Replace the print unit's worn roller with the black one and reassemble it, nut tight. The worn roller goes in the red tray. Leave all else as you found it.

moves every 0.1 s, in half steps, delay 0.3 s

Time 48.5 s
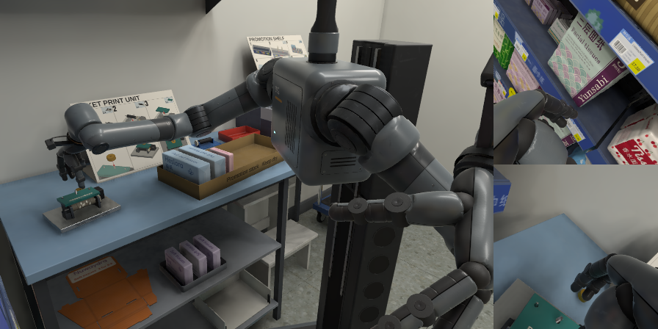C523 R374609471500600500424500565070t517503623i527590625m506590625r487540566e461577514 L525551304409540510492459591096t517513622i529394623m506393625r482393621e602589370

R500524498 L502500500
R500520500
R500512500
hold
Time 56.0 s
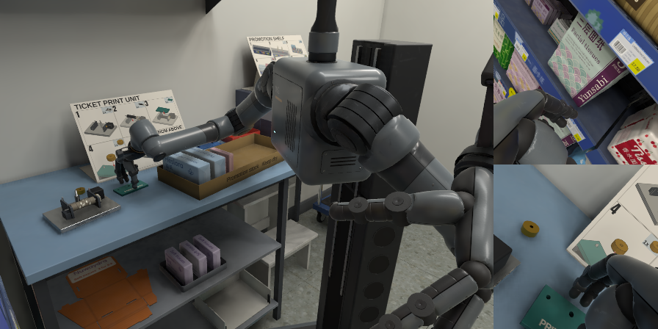C523 R398630511499600500424499565049t517514624i526579625m506579625r487540567e493586547 L525551304409540510492459591096t517513622i529394623m506393625r482393621e602589370

R491464473503500504500
R483458440505500507500i499494500m500495500
R475460410509500509500t500499500i500499500m500499500e442504449
R466458393513500512500t500505499i500496499m500497499r500500499e431500435
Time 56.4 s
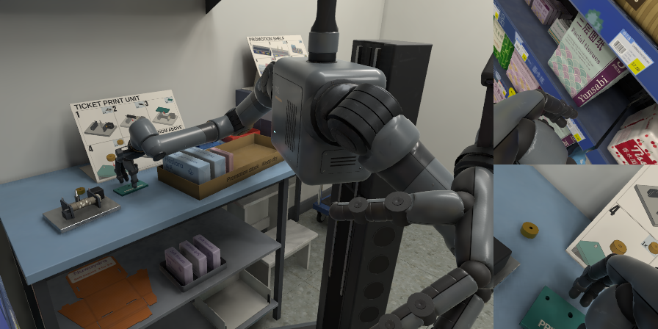C523 R398628510499600500424499565047t517515624i526578625m506579625r487540567e492586547 L525551305409540510492459591096t517513622i529394623m506393625r482393621e602589370

R465458389512500514500t500501500i500499500m500498500r500501500e431500423
R465456387512500514500t500503500i500497500r500501500e434496415
R469458391512500514500t501510499i500495499m500495499r500500498e440490412
R470464402510500513500t500501500i500501500m500501500r500499500e449484417
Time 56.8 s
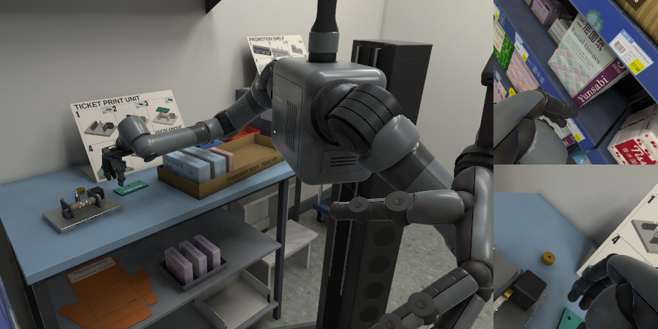C523 R393619493492599507424489564039t517518623i526573625m506574624r487540567e481587536 L525551305409540510492459591096t517513622i529394623m506393625r482393621e602589370

R474478418509500511500m500501500
R479506455505500507500
R487528488
R494524503
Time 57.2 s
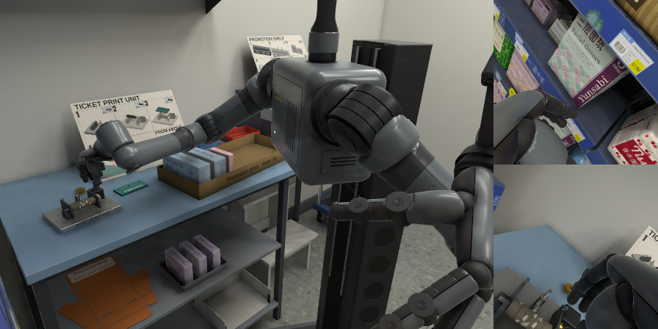C523 R385610469482597516426476563027t518526623i526569624m506570624r487540565e468584517 L525551304409540510492459591096t517513622i529394623m506393625r482393621e602589370

hold
hold
hold
hold
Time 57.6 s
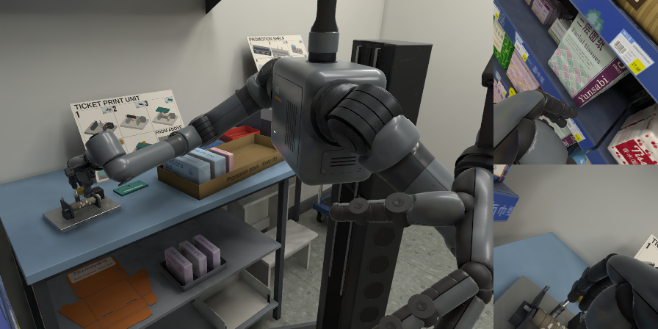C523 R382613464479596518427472562034t517522623i526572625m506572624r487540566e466584511 L525551304409540510492459591096t517513622i529394623m506393625r482393621e602589370

R500500500
R496514502
R489536505
R489546509
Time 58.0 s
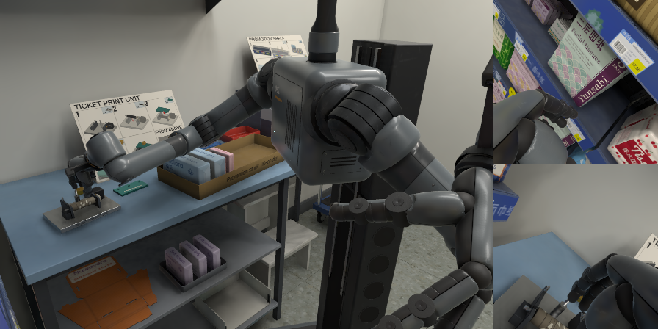C523 R382613464479596518427472562034t517522623i526573625m506572624r487540566e466584511 L525551304409540510492459591096t517513622i529394623m506393625r482393621e602589370

R491540509500498500500
R493532507
R495526505
R496520503
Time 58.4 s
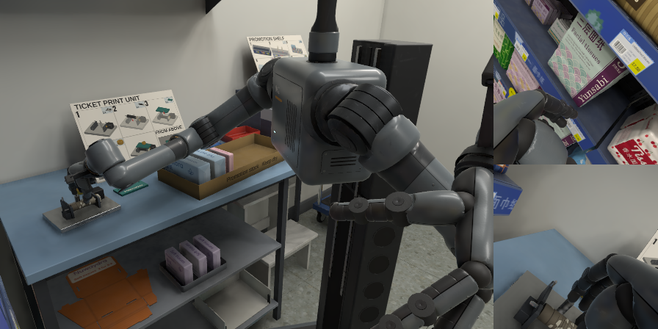C523 R380619465479596518427473563034t517522623i526573625m506572624r487540566e467586511 L525551304409540510492459591096t517513622i529394623m506393625r482393621e602589370

Rm500502501
Rm500502501
hold
Rm500503501
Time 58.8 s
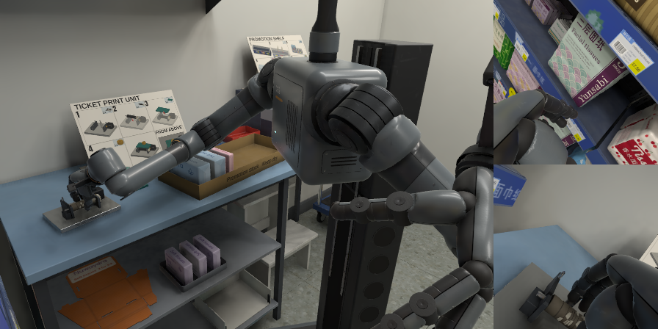C523 R380625466479596518427472562034t517522623i526573625m506571624r487540566e468587511 L525551305409540510492459591096t517513622i529394623m506393625r482393621e602589370

Rt500504500i500495500m500496500
Rm500495500
Rt500504500i499495500
Rt500504500i499495500m500495500
Ri499495500m500495500
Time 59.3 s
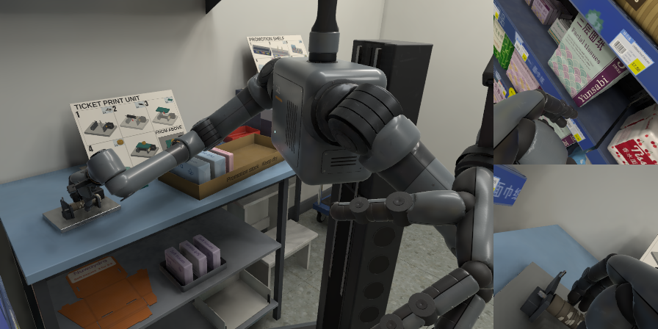C523 R379625466479596518427472562033t517522623i526572625m506571625r487540566e468587511 L525551305409540510492459591096t517513622i529394623m506393625r482393621e602589370

Rt500503500i499494500m500495500
R500500500500500500500t500503500i500499500m500501500
Rt500504500
Rt500503499i500496499m500497499
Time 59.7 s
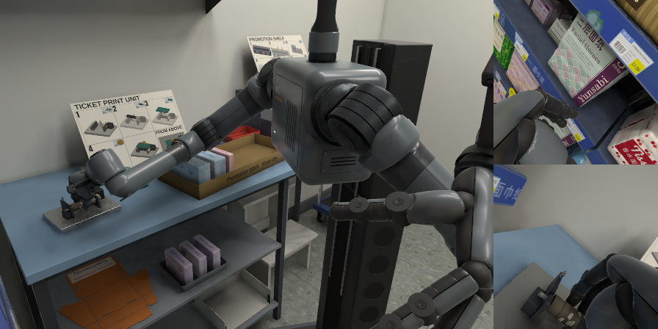C523 R379625466479596518427472562022t517527623i525565625m506565625r487540566e468587511 L525551305409540510492459591096t517513622i529394623m506393625r482393621e602589370

Rt501508498i499491498m500492498r500501498
Rt501511497i499489497m500490497r500500497
Rt501512497
Rt501515496i499490497m500492497r500500497 L500500500
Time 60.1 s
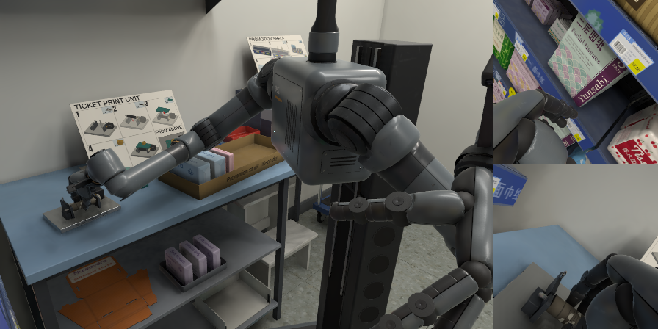C523 R379625466479596518427472562019t517529624i525565625m506565625r487540566e468587511 L525551304409540510492459591096t517513622i529394623m506393625r482393621e602589370

Rt502517495i499490497m500491496r500500497
Rt502517494i499489496
Rr500500497
hold
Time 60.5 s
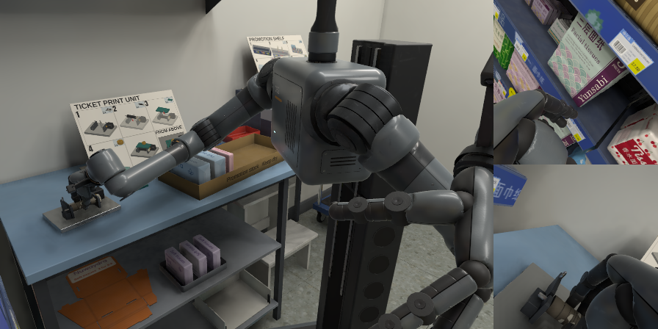C523 R379625466479596518427472562016t517530623i525563625m506563625r487540563e468587511 L525551305409540510492459591096t517513622i529394623m506393625r482393621e602589370

hold
R500492498r500501498
R500484498e493492505
R502472498e491488507 L502500500
R502462498r500501499
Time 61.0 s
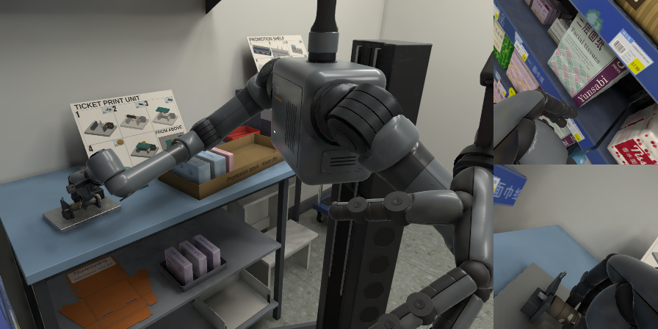C523 R379625466479596518427472562016t517530623i525563625m506563624r487540559e468587511 L525551305409540510492459591096t517513622i529394623m506393625r482393621e602589370

R502456498
R500460500
R500472502i499490497r500501499
R503478508498500500500 L498500500
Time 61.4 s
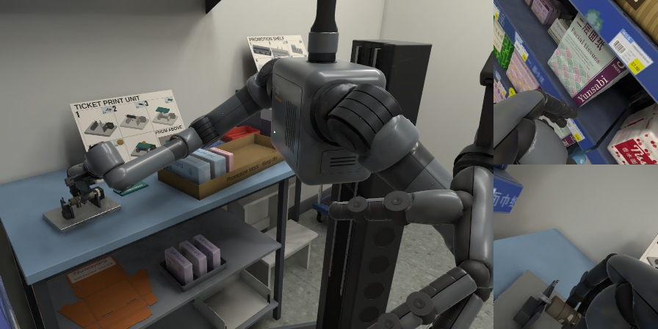C523 R379619466479596518427472562016t517529623i525562624m506562624r487541557e466585512 L525551305409540510492459591096t517513622i529394623m506393625r482393621e602589370

R516468538490496499500
R532456570484490496500
R544458600481488494500e553498611
R552466617483488492500e571492617
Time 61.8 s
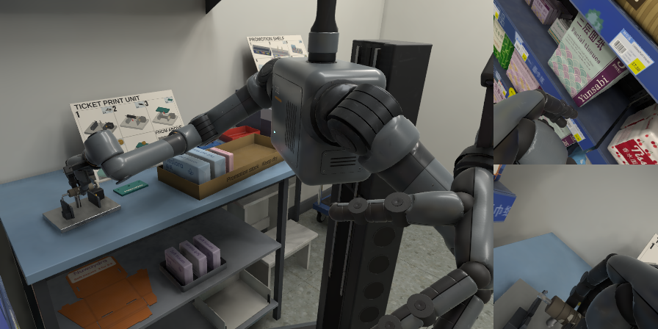C523 R380612467479596516426474562016t517529623i525562625m506562624r486543556e466584513 L525551304409540510492459591096t517513622i529394623m506393625r482393621e602589370

R556474622487488490500e581486610
R556476620491490491500e587478601
R558480620495492489500e588470589
R558482620497494490500 L502500500
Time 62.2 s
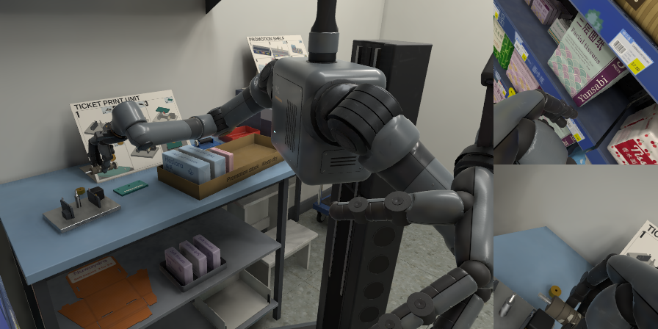C523 R390604489482598502420485558016t517529623i525562625m506562624r486543556e477584535 L525551305409540511492459591096t517513622i529394623m506393625r482393621e602589370

R558484618501496490500
R558486618505496491500
R558486618507498491500
R561488616509500491500
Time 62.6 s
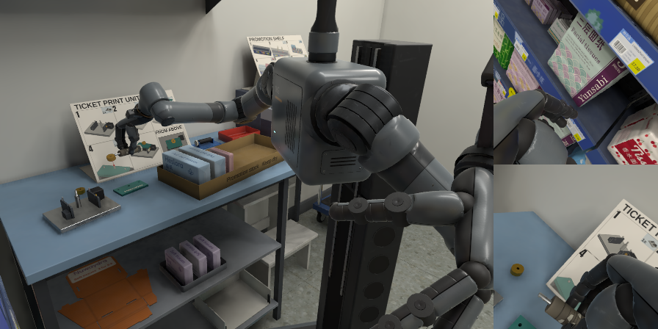C523 R402600516489599497416492553016t517529623i525562625m506562624r486543556e497578556 L525551305409540511492459591096t517513622i529394623m506393625r482393621e602589370

R561490616511500493500
R563492616511502493500
R564494619513504493500 L498500500
R565496617515504494500
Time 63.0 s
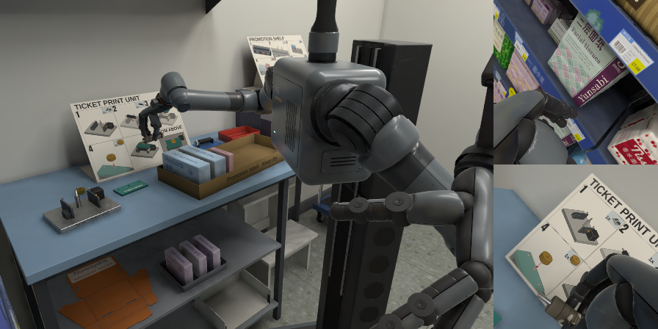C523 R415597542495600503414494551016t517529623i525562625m506562624r486543556e517571565 L525551305409540511492459591096t517513622i529394623m506393625r482393621e602589370

R567498615515506496500
R569500613514508498500e574494489
R569502611516508500500
R571502611516508502500
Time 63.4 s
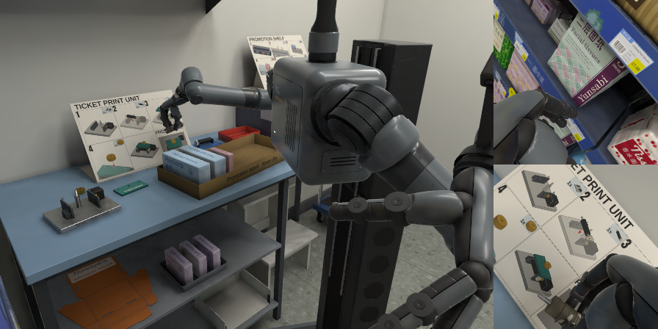C523 R429596569499599513415492553016t517529623i525562625m506562624r486543556e536571566 L525551305409540510492459591096t517513622i529394623m506393625r482393621e602589370

R573506612514508504500
R573510610511510505500
R575512610511512507500e552504472
R578514608511512509500
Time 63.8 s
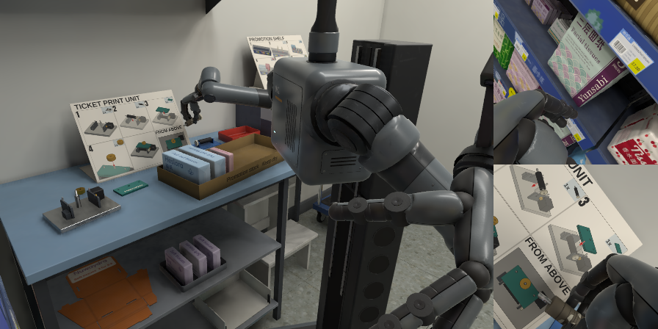C523 R445596594499597523419486556016t517529623i525562625m506562624r486543556e551571562 L525551305409540510492459591096t517513622i529394623m506393625r482393621e602589370

R580518606509512511500 L502500500
R580522604504512515500
R580528602500512516500
R581536600498512518500
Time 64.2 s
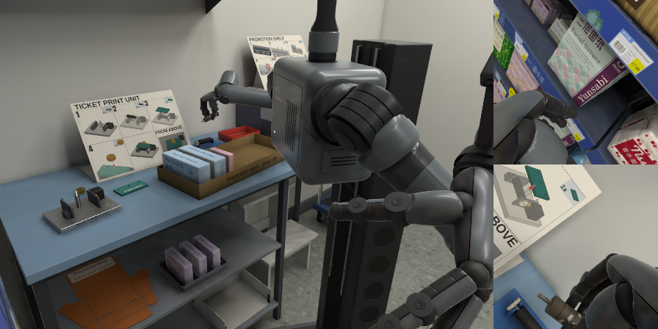C523 R461599619495595531425476562016t517529623i525562625m506562624r486543556e563573556 L525551305409540510492459591096t517513622i529394623m506393625r482393621e602589370

R578542592496512520500
R571548581491512521500
R552548557492508515500e500496504
R528542532495504509500
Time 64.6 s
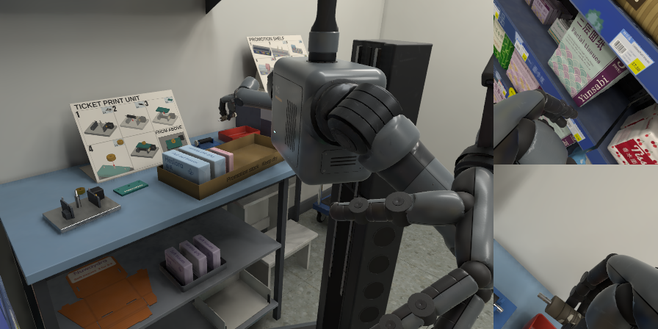C523 R479606642487594531434468568016t517529623i525562625m506562624r486543556e568575551 L525551305409540510492459591096t517513622i529394623m506393625r482393621e602589370

R509524511
R500508502
hold
hold
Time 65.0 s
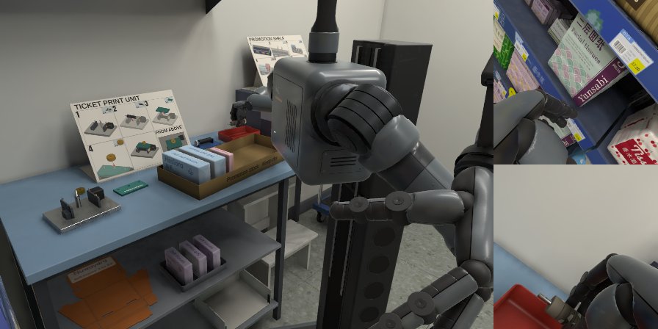C523 R488615653478594527441466573016t517529623i525562625m506562624r486543556e568575552 L525551305409540511492459591096t517513622i529394623m506393625r482393621e602589370

R500524498
R502548496500502500500
R502556496
R504552497 L498500500
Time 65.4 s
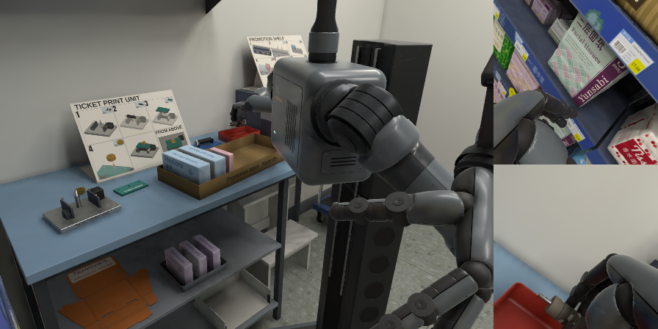C523 R488616653478594527441465573016t517529623i525562625m506562624r486543556e567575552 L525551305409540510492459591096t517513622i529394623m506393625r482393621e602589370

R502540496
R500528498
R500514500
hold
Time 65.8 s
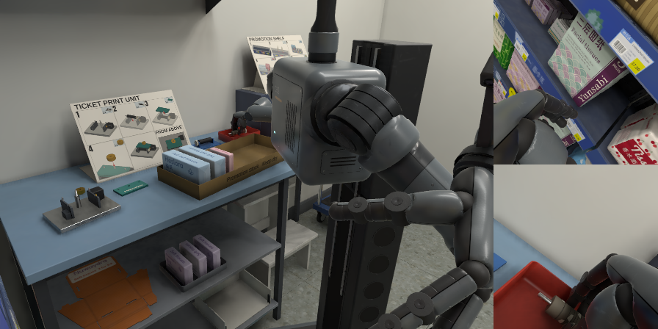C523 R489628652479594527442466574016t517529623i525562625m506562624r486543556e565580550 L525551305409540510492459591096t517513622i529394623m506393625r482393621e602589370

hold
Rt501509498i500495499m500496499
Rt500499500i500499500m500499500
Ri500501500m500501500
Rt500498500i500501500m500502500
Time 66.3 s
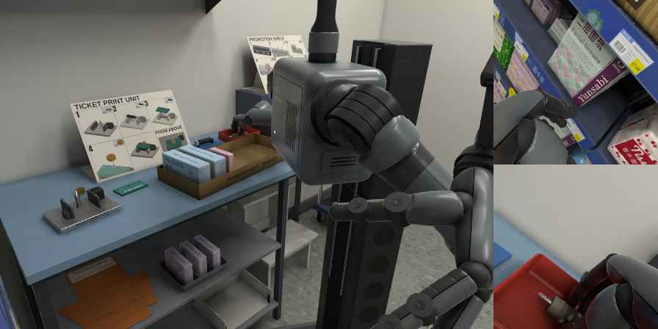C523 R489631652479594527442466574016t517530623i525562625m506562624r486543556e564582549 L525551305409540510492459591096t517513622i529394623m506393625r482393621e602589370

Rt500498500i500502500
Rt500497500i500503500m500503500
Rt500491500i501509499m500508499r500499504
Rt500489501i501508500m500507500r500499505
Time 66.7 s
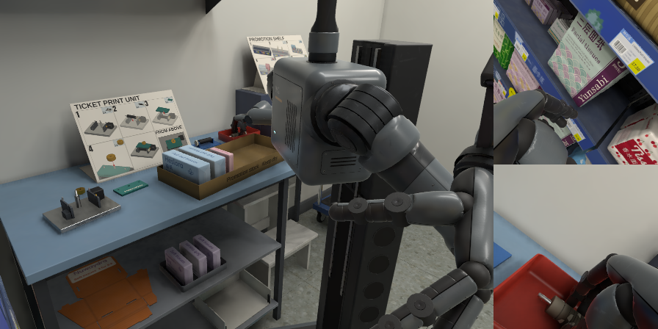C523 R489631652479594527442466574020t517528623i525564625m506564625r486543556e564582549 L525551305409540510492459591096t517513622i529394623m506393625r482393621e602589370

Rt500489501r500500506
Rt500490501m500502500r500499505
Rt500491501r500499505
R502504500t500491501
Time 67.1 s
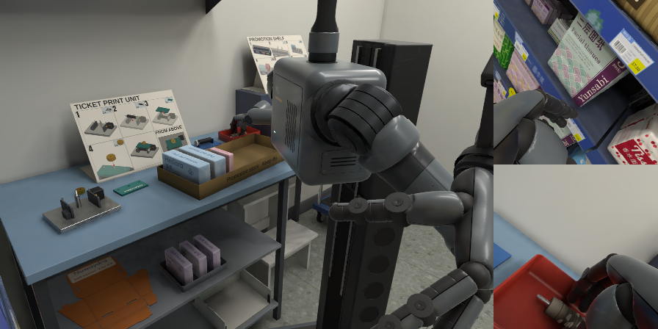C523 R489630652479594527442465573032t517523623i526572625m506571624r487542560e564582549 L525551304409540510492459591096t517513622i529394623m506393625r482393621e602589370

R502502500t499491501
Rr500500501
R502496500
R502486500
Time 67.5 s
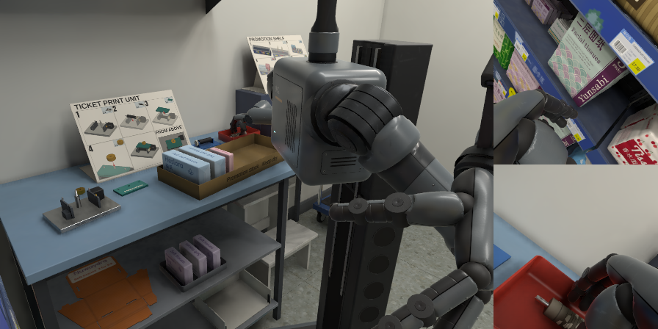C523 R489630652479594527442465573036t517520623i526573625m506572624r487541566e564582549 L525551304409540510492459591096t517513622i529394623m506393625r482393621e602589370

R500472500t500498500
R498456500t500506500
R498458500t500508500
R496472498500498500500t500507500
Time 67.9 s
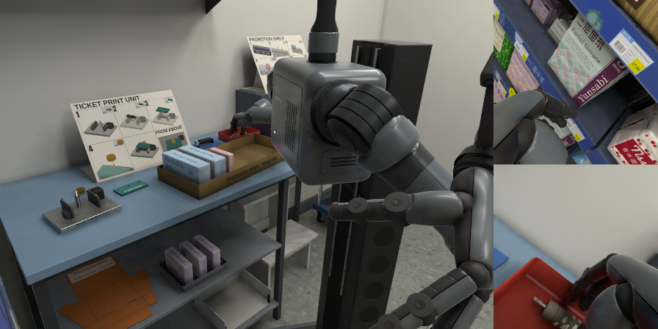C523 R489628652479594527442466574043t516513624i526573625m506572624r487541566e565581549 L525551305409540510492459591096t517513622i529394623m506393625r482393621e602589370

R488476486505488493500
R474466469512472483500
R460464451517458474500e519464508
R449470437520450468500e508484503 L502500498
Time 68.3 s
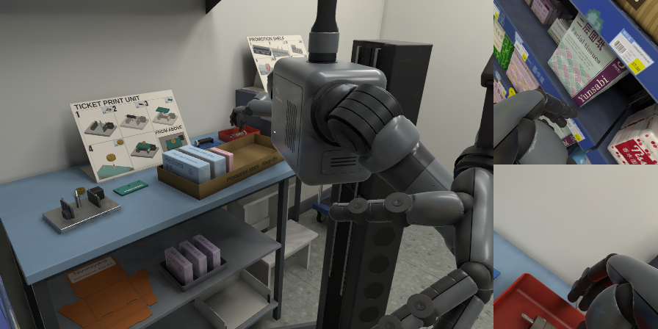C523 R488620651479594527440466572036t516520624i526573625m506572624r487541566e567578550 L525551305409540510492459591096t517513622i529394623m506393625r482393621e602589370

R444480433520444466500e497494506
R443490435520440466500e489498509
R447496441518440466500e480504512
R450496446516440466500e474502517
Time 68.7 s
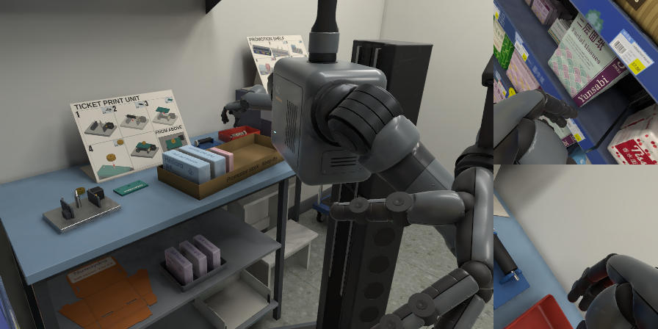C523 R479613640488593536414472544036t517521624i526573625m506572624r487541566e570572552 L525551304409540510492459591096t517513622i529394623m506393625r482393621e602589370

R454498450514438467500e469498522
R459500457514436467500e467490526 L498500500
R464502463512436469500e466474532 L498500500
R467502470510436469500
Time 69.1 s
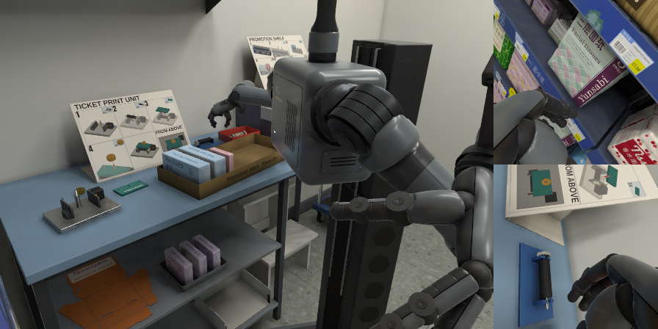C523 R468612628494589545400494498036t517521624i526573625m506572624r487541566e566572554 L525551305409540510492459591096t517513622i529394623m506393625r482393621e602589370

R473504477510436471500
R478502481507436473500
R482500486507434473500
R485498490507434473500
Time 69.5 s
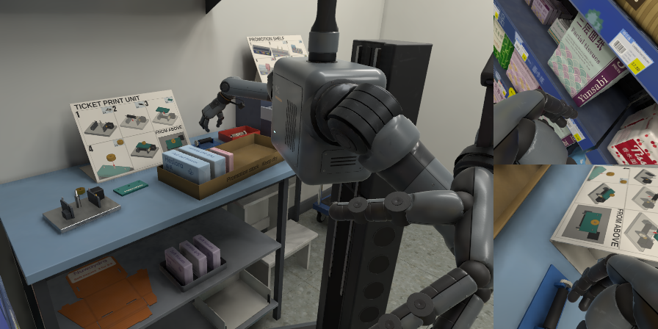C523 R461612620491586551415519452036t517521624i526573625m506572624r487541566e559567561 L525551305409540510492459591096t517513622i529394623m506393625r482393621e602589370

R491498495505434474500
R494498497505432474500
R496496500505432474500
R498494502505434474500e444466515
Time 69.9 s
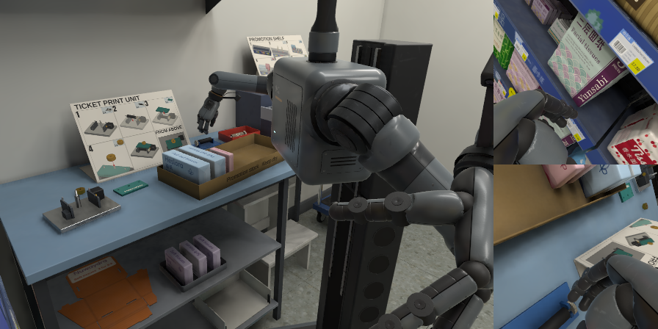C523 R457613617483585550454538420036t517521624i526573625m506572624r487541566e548560567 L525551305409540510492459591096t517513622i529394623m506393625r482393621e602589370

R502496504503434476500
R503498506503434476500
R503502510503436478500
R499510512502440480500e451476502
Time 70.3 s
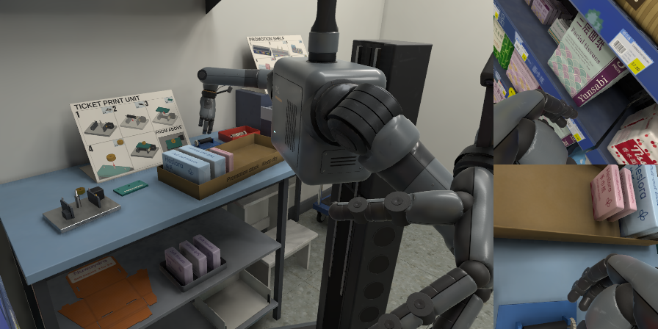C523 R455612617476587542507545411036t517521624i526573625m506572624r487541566e537553571 L525551305409540510492459591096t517513622i529394623m506393625r482393621e602589370

R497518510502454484500
R495520509503474490500
R495516507503488494500
R498508504
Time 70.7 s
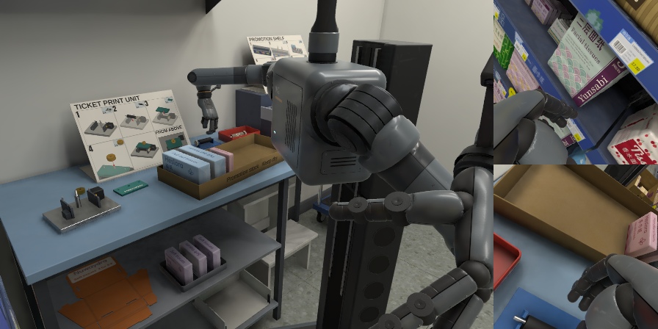C523 R455614618472591532553542426036t517521624i526573625m506572624r487541566e526548572 L525551305409540510492459591096t517513622i529394623m506393625r482393621e602589370

hold
hold
hold
R498500498
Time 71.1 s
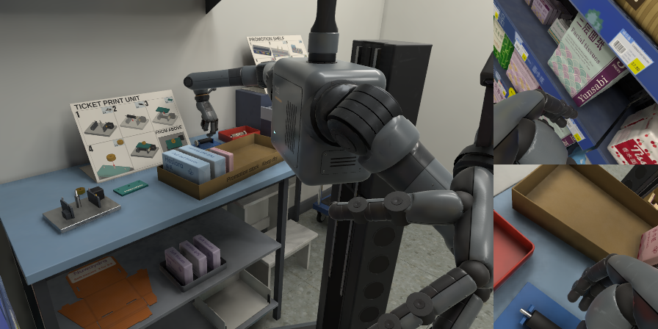C523 R455617619473591530561540432036t517521624i526573625m506572624r487541566e521548571 L525551305409540510492459591096t517513622i529394623m506393625r482393621e602589370

R498502500
R495516509
R492532517
R490538519 L500500500
R490536519
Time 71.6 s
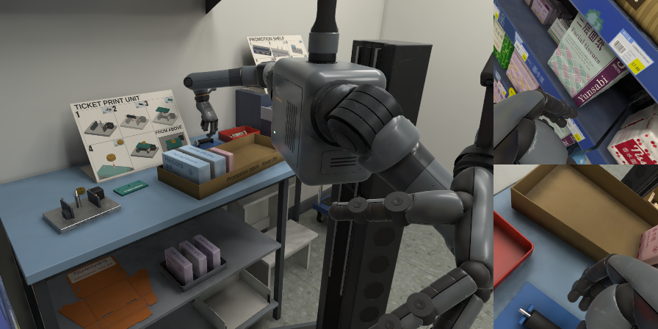C523 R455617619473591530561541432036t517521624i526573625m506572624r487541566e521548571 L525551305409540510492459591096t517513622i529394623m506393625r482393621e602589370

R492528513
R495520509502500502500
R495518507
R495518505
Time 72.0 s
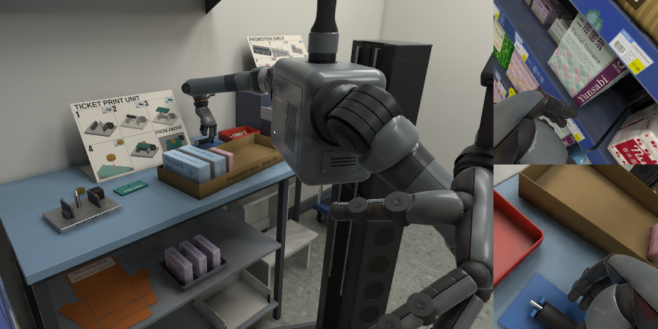C523 R452625623473592530561540432036t517521624i526573625m506572624r487541566e514553570 L525551305409540510492459591096t517513622i529394623m506393625r482393621e602589370

R496512503
hold
R502498500
L500500500
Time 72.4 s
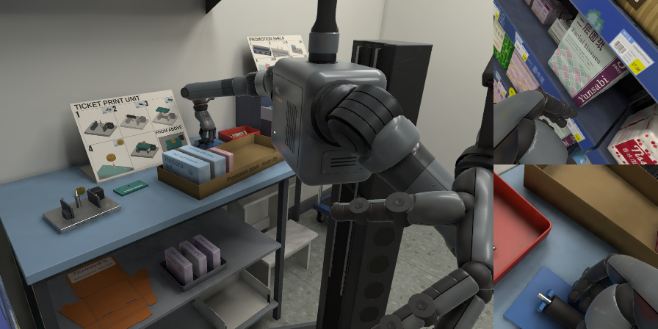C523 R451629625472591530561541432036t517521624i526573625m506572624r487541566e511557569 L525551304409540510492459591096t517513622i529394623m506393625r482393621e602589370

hold
hold
hold
R498500500
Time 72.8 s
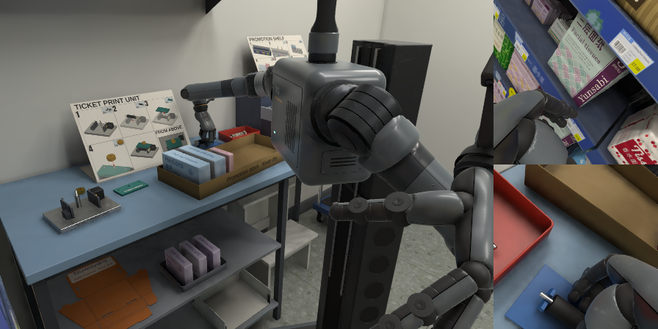C523 R451630625472591531561541432036t517521624i526573625m506572624r487541566e511557569 L525551305409540510492459591096t517513622i529394623m506393625r482393621e602589370

hold
hold
hold
Rt500506500i499494500m500496501
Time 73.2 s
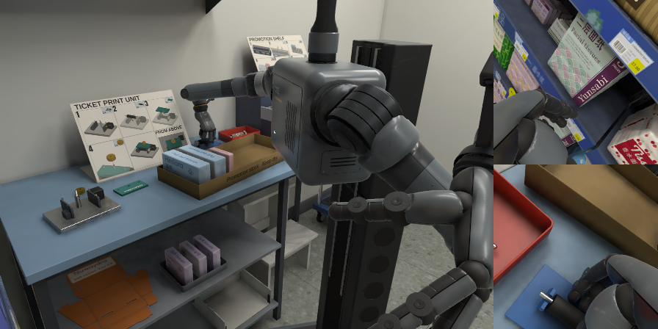C523 R451630625472591531561541432036t517521624i526573625m506572624r487541566e511557569 L525551305409540510492459591096t517513622i529394623m506393625r482393621e602589370

hold
Ri499493500m500495500
Rt500505500i499493500m500494500
Rt500505500i500496500m500494500
R498500500t500505500i500499500m500494500
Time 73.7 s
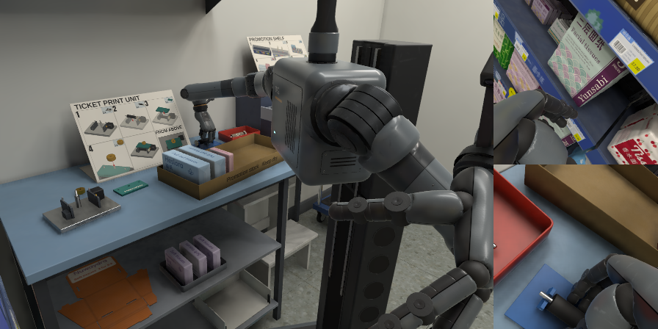C523 R451630625472591531561541432027t517525624i525568625m506569625r487541566e511557569 L525551305409540510492459591096t517513622i529394623m506393625r482393621e602589370

Rt500506499i500501499m500494499
Rt501507498i499493498m500496498
Rt501514495i499489497m500493496r500500497
Rt502520493i499487497m500490495 L502500500
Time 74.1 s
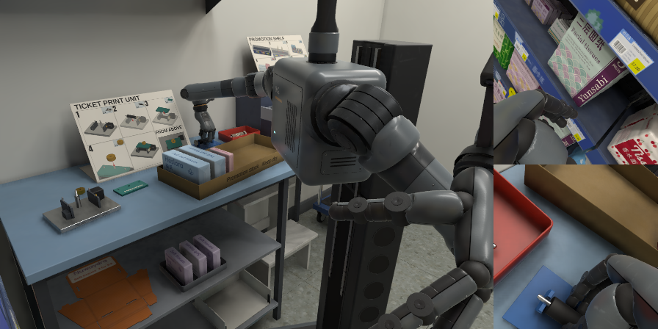C523 R451630625472591531561541432019t517529624i525565625m506564626r487541566e511557569 L525551305409540510492459591096t517513622i529394623m506393625r482393621e602589370

Ri499489497
Rr500500497
hold
Rr500500497
